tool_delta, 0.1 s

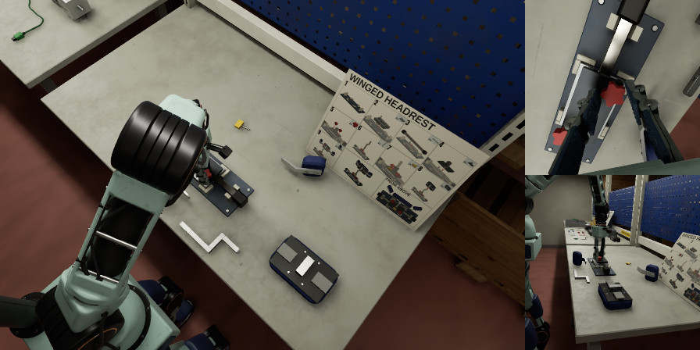R -165 897 446, 0 100 0, -6 0 -100, 41. Base. Camera 1830, 0 90 44, 100 0 0

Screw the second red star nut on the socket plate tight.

R500500500500500512500 B500500500
